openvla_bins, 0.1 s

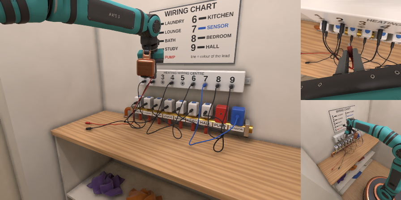R 12 -117 781, 10 79 60, 99 0 -16, 12. Camera 366, -2 -97 -25

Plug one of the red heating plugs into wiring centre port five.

146 134 124 132 142 131 0
